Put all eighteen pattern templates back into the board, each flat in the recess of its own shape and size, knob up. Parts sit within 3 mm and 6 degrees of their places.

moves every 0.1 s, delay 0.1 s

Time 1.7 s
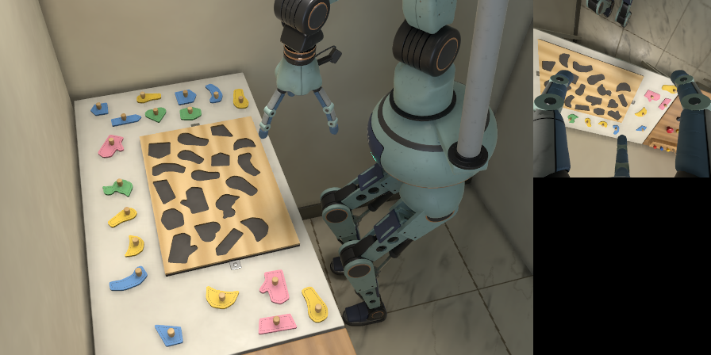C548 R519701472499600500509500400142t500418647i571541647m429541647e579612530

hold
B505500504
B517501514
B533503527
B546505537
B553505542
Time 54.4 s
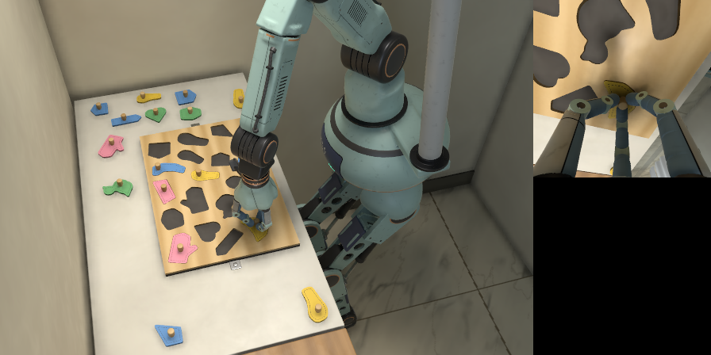C548 R498769456500600500600500507010t500487646i513507646m490506646e523630491

R500488500t500492500i507504500m491505500
R502482497500499500500i504502500
R506479492500497500500m497502500
R514484477500491500500
R522492462500485500500
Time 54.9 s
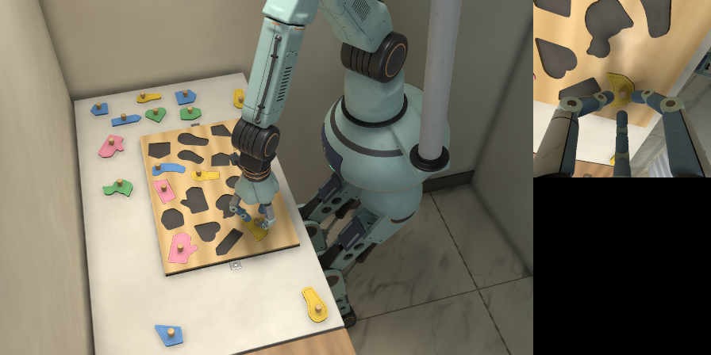C548 R499762455500600500600500509029t500478646i520511646m480511646e527627494

R528498451500482500500
R532500446500480499500
R534500444499479499500
R534500444499479499500
R534502443499479500500
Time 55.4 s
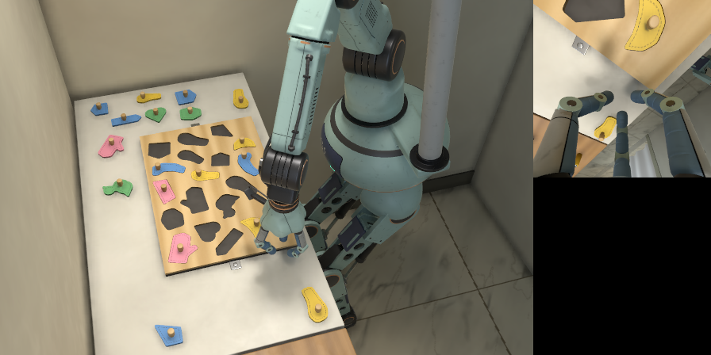C548 R514760429500600501591500541030t500478646i520511646m480511646e533630482

R532505446499480500500
R526509456499483499500
R520512466499487499500
R512512480499493500500
R504509493
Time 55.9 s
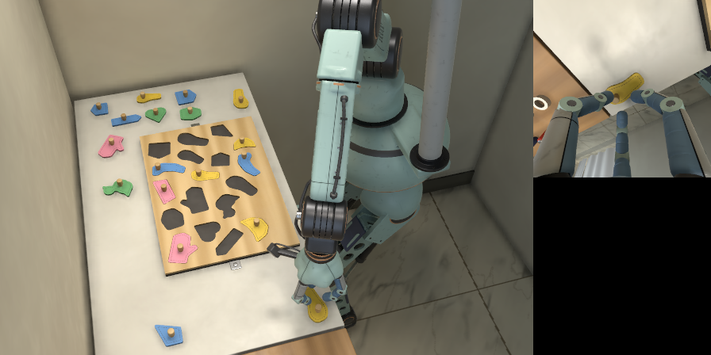C548 R529762405500600501574500568030t500478646i520511646m480511646e540641466

R500505500
hold
R500500500
hold
R500501500t500504500i496499500m504498500
R500505500
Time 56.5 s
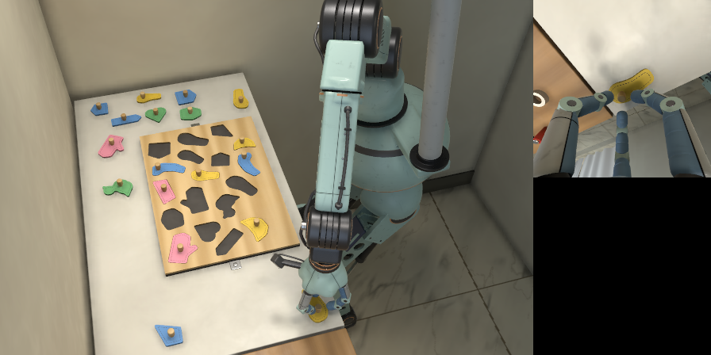C548 R531766401500600500571500570030t500478646i520511646m480511646e541643464

R500510499i497498500m504498500
R500511499t500504500i497498500m504498500
R500510499i497498500m504498500
R500506500t500504500i497498500m504498500
R499503500t500504500i496498500m504497500
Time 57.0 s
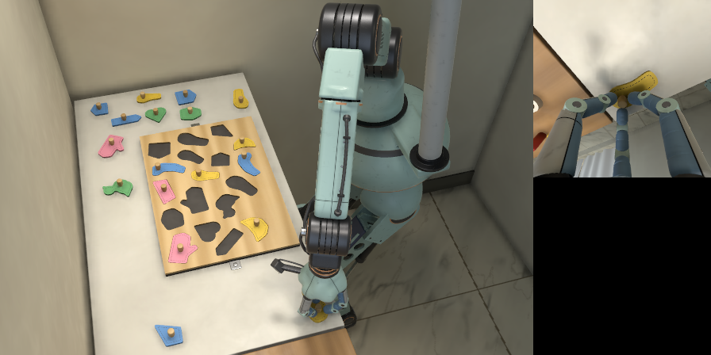C548 R531770401500600500571500570018t500484646i515509646m486508646e540645462

Rm504497500
Rt500504500i496498500m504497500
R500498500t500501500i498499499m503498499
R500496500t500505497i493496496m508496495
R500488500t500509495i488493493m513493492
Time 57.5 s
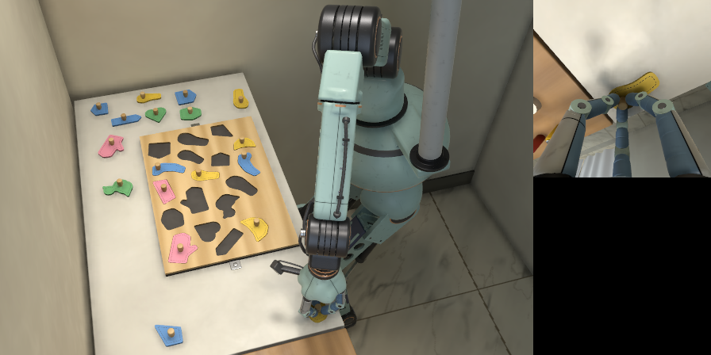C548 R531771401500600500571500570011t500487647i512507647m489506648e540645462

R500480501i487493492m513493491
R495476509500504500500t500509495m512493492
R488476519501509500500t500507496i490494494m510494494
R478483534501517499500t500505498i492496496m508496496
R470491548500523499500
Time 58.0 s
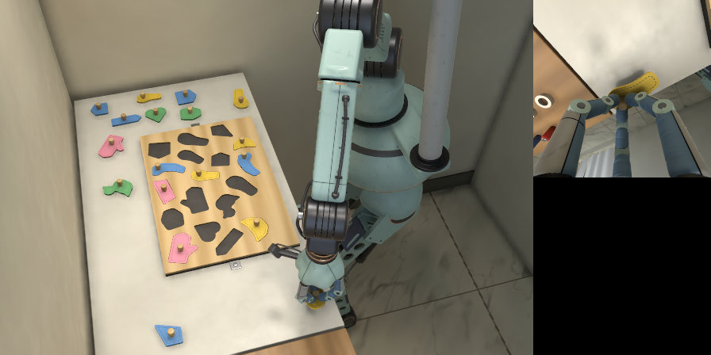C548 R530762404500600500574501567008t500488646i512506646m490506646e540639468

R466497555500526500500
R466499555501527501500t500507496i490495495m510495494
R465500555501528500500t500508496i489494494m511494494
R465500556501528500500t500509495i488493493m512493493
R465500556501527500500
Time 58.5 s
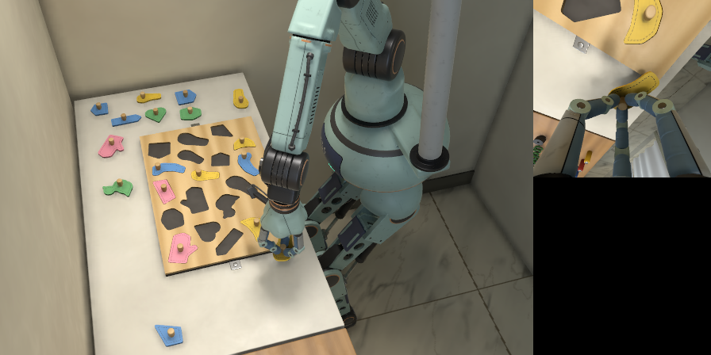C548 R511758433500600499597500523009t500488646i512506646m490506646e532629485

R466500555501527501500
R465500555501528501500
R464500556501528500500
R464500556501527500500
R464500556501527501500
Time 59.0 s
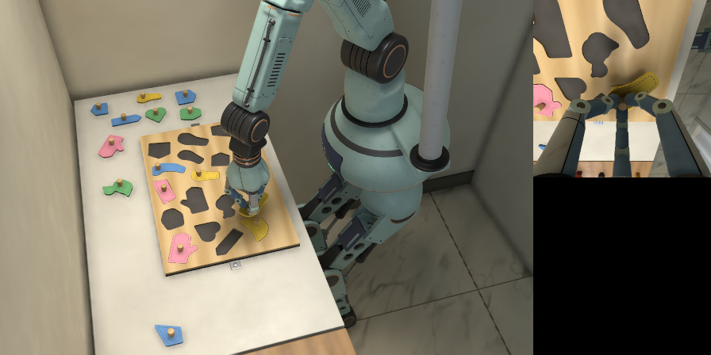C548 R492758463501600499596499472008t500488645i512506646m490506646e526624501

R465500554501527501500
R465500554501527500500
R464500556501528500500
R464501555501527500500
R464501555501527500500
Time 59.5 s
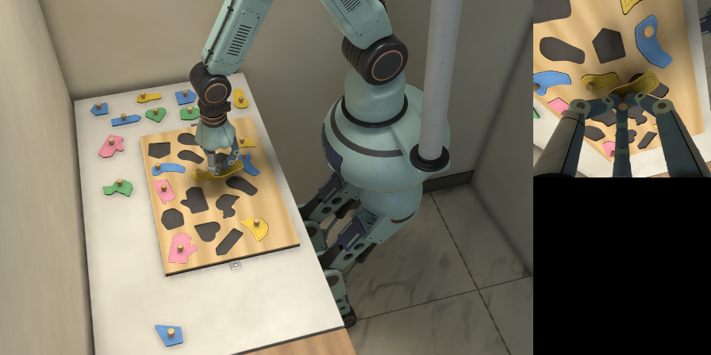C548 R473758494501600499569499428008t500488645i512506646m490506646e519624514

R464501555501527501500
R465502554501527501500
R467506551501525500500
R475512537501518500500
R484516523501511501500
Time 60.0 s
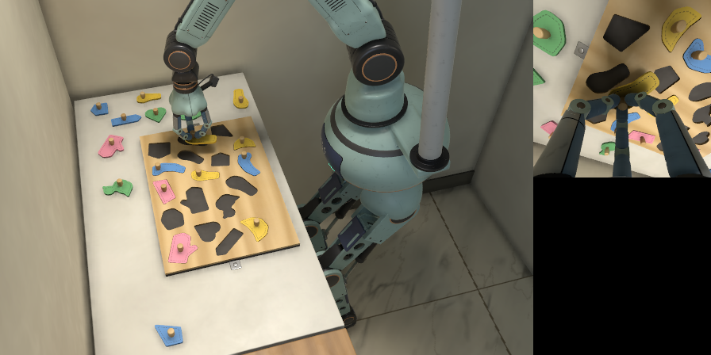C548 R454759523500600499526499403008t500488645i512506646m490506646e509629525

R492515510501506501500t500507497i490494494m510495494
R497511502t500505498i492495496m508496496
R500506500
Rt500506497
hold
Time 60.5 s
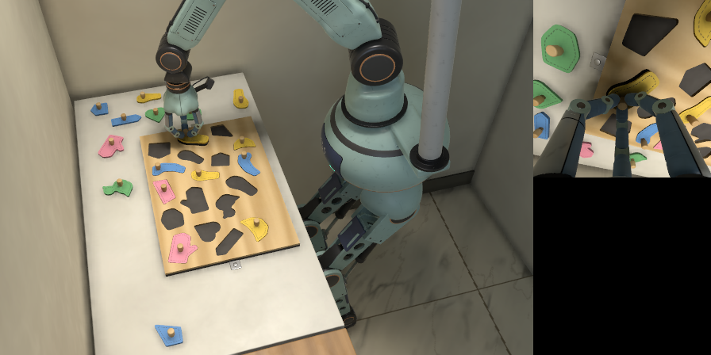C548 R450766530500600500515500401009t500487646i512506646m490506646e503634528

hold
R499502501500501500500
R499505501500502500500
R499506501
R500506500
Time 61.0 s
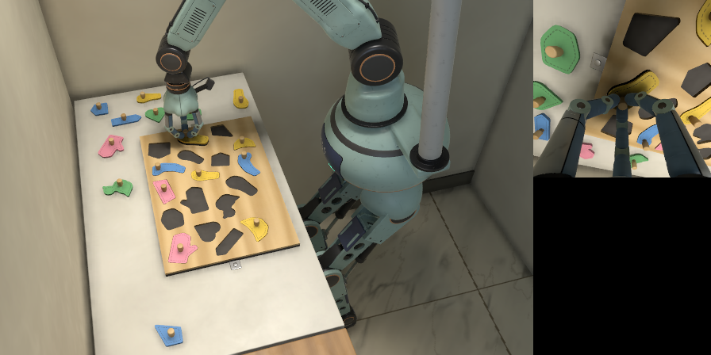C548 R450766530500600500514500401009t500488646i512506646m490506646e503635528

R500505500
R500504500
R500502500
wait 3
Rt500504498i493497497m506497497
R500499500t500501499i498499499m502499499
Rt500499500i501500500m499501500
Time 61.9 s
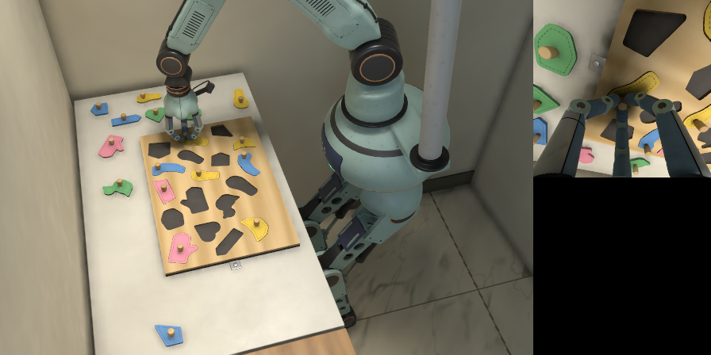C548 R450769530500600500513500401009t500488646i512506646m490506646e501636528

R500498500t500497500i503502500m497502500
R500494500t500495500i504502500m496502500
R500487500t500491500i508505500m491505500
R500471500t500493500i505503500m493504500
R500459500i503502500
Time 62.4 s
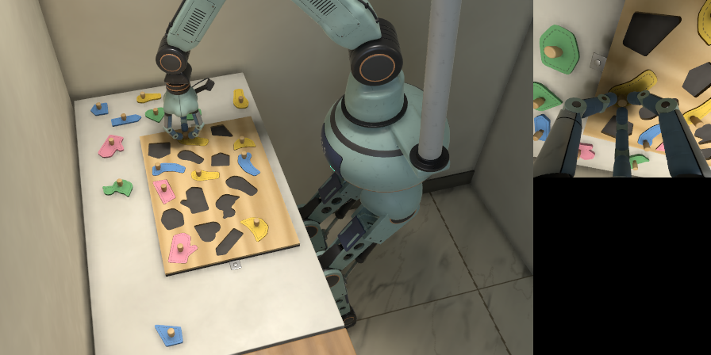C548 R450766530500600500513500401021t500481646i517509646m485509646e503634528

R501470500
R500489500
Rt500500501
hold
hold
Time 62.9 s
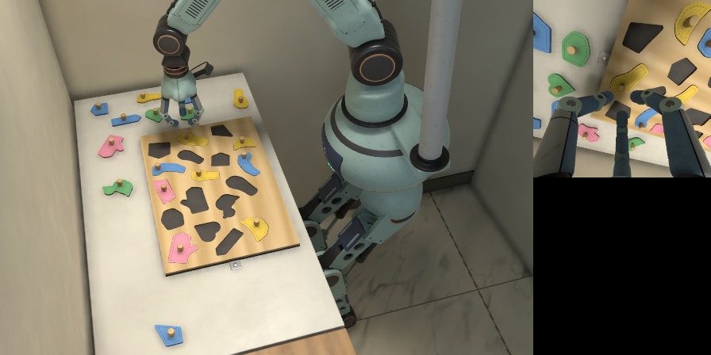C548 R450754530500600500513500401029t500477646i520511646m480511646e510629528

B509499500
B523498500
B534498500
B533498500
B521498500
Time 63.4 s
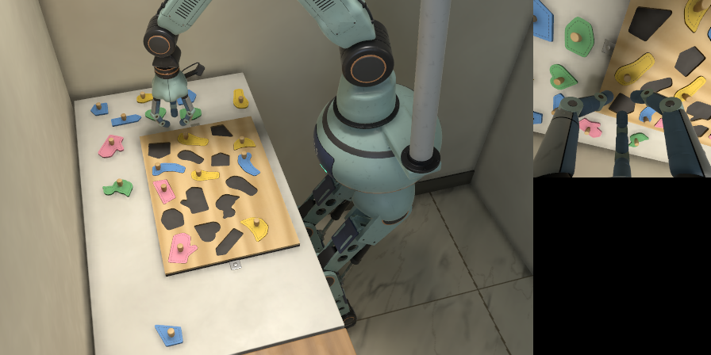C548 R444754529499600500513500401029t500477647i520511646m480511646e502629526

R504498501500500500500
hold
hold
hold
hold
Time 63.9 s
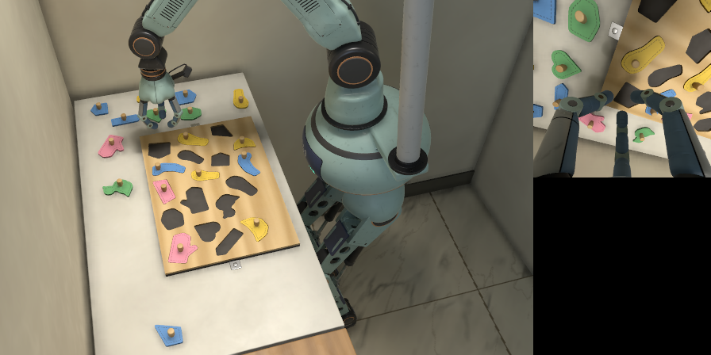C548 R437754528500600500513500401029t500477647i520511646m480511646e497629525

hold
hold
R495501504500504500500
R487502509500509500500
R472504520500518500500
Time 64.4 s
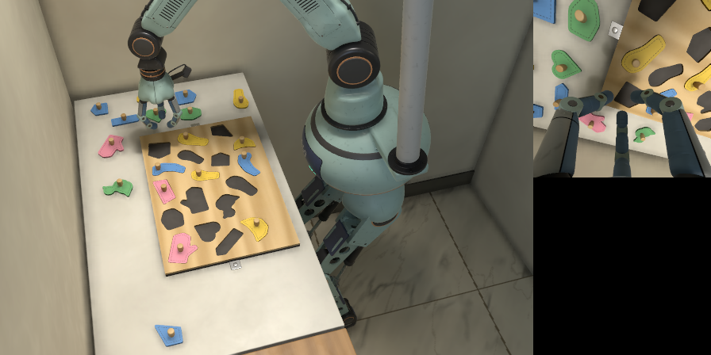C548 R436755528500600500511500401029t500477647i520511646m480511646e496629526

R459507530500527500500
R451511537500533500500
R449513538501535500500
R456516533501531500500
R468516524500522501500
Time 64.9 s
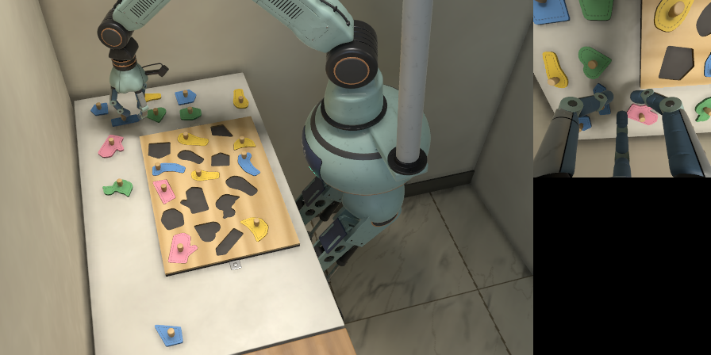C548 R414759544501600500462500408029t500477647i520511646m480511646e482643533

R482513514500513501500
R493509506501505501500
R498505501
hold
hold
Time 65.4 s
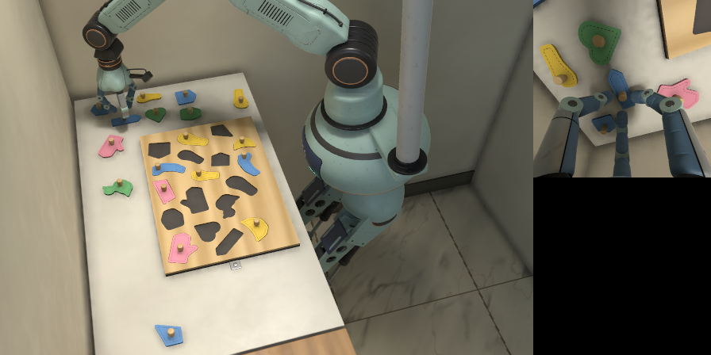C548 R405765551500600500442500418029t500477647i520511646m480511646e475653537

hold
R500506500t500505500i496498500m504498500
R501512500
R501513500t500506500i496498500m504498500
R500510500t500506500i496498500m504498500
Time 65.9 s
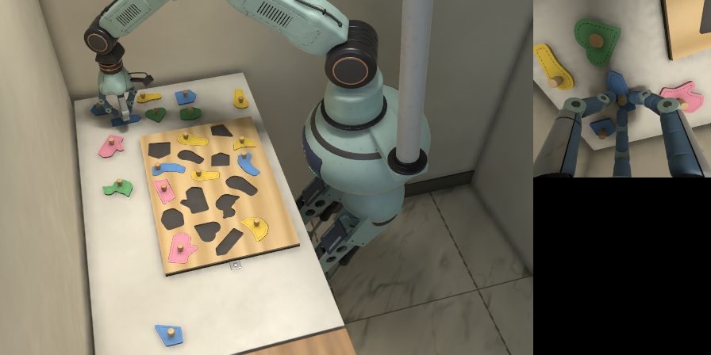C548 R405768551500600500443500418023t500481647i517510646m483510646e474654537

R500506500t500505500i496498500m504498500
R500503500t500506500i496498500m504498500
Rt500506500i496498500m504497500
Rt500504500i496498500m504497500
R500499500t500503498i497498498m503498498
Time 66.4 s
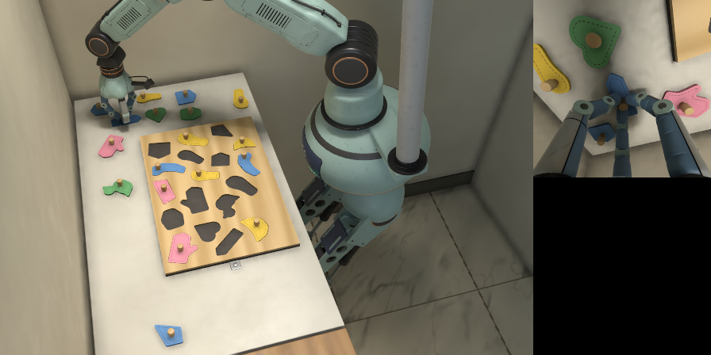C548 R405771551500600500443500418011t500489648i512507647m487508647e473655538

R500497500t500507496i492495495m508495495
R500489500t500511494i487492492m513492492
R501480499500501500500t500511494i487492492m514492492
R506475492500506500500
R513475483500512500500
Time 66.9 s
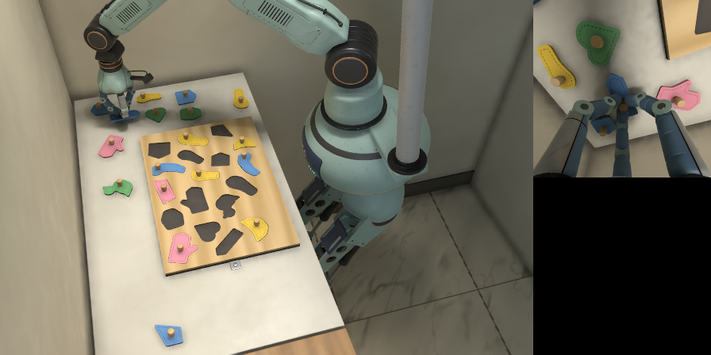C548 R406765551500600500441500419008t500490647i511506646m488507646e475653537

R523481469500520500500
R531490457500528500500
R536496452500532499500
R538499449500534499500
R538500449500535500500
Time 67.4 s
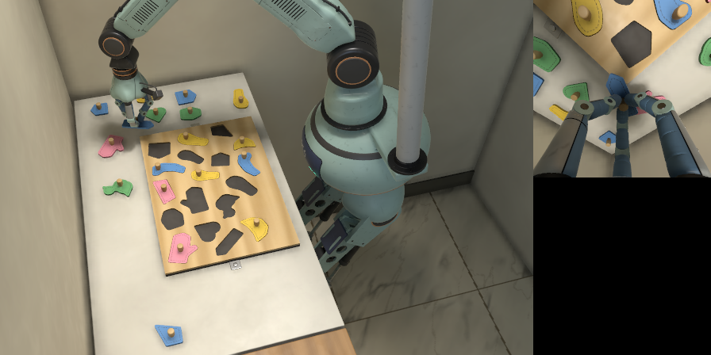C548 R418758533500600500414500448008t500490646i511506646m488507646e485639528

R537500450500534500500
R538500449499535499500
R537500450499534499500
R537500451500534500500
R537500450500535500500
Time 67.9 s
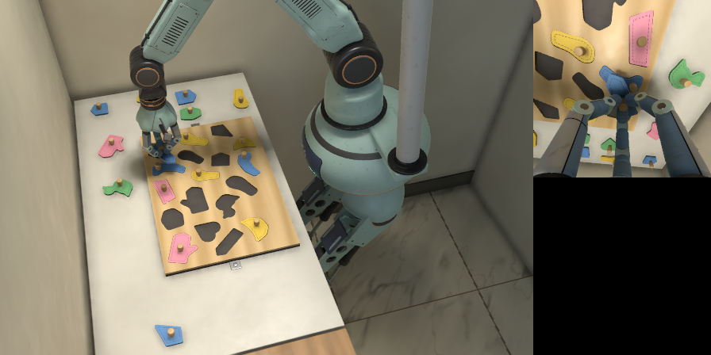C548 R439758506500600500400500510008t500490646i511506646m488507646e496630516

R537500449499535500500
R537500449499535499500
R537500450499534499500
R538500449500535500500
R538500449500535500500
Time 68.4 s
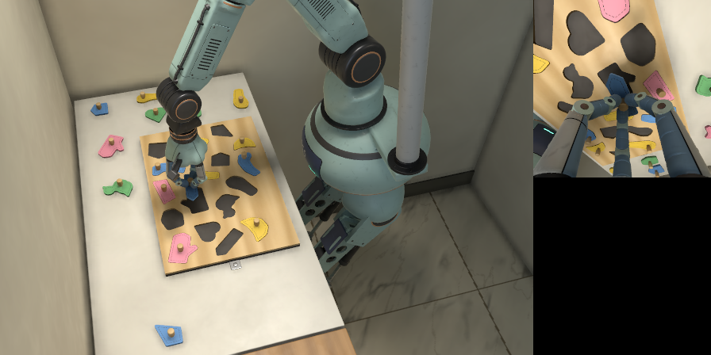C548 R461758476500600500430499571008t500490646i511506646m488507646e505626505

R537500450499535500500
R535503452499534499500
R533507455499531499500
R525513466500523500500
R515518478500515500500
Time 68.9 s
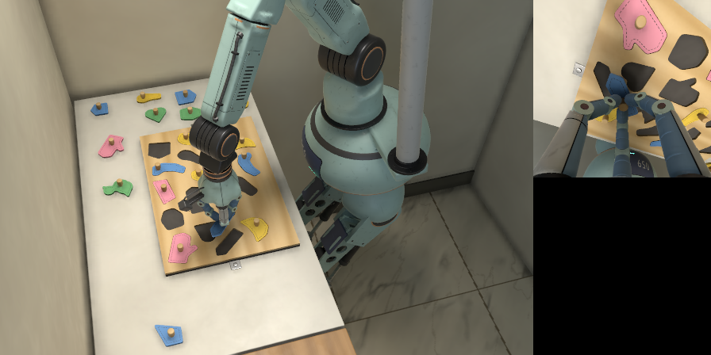C548 R480760450500600500482499598008t500490646i511506646m488507646e512627493

R507517489499508500500i487494493m514492492
R502513497
R500507500
hold
hold
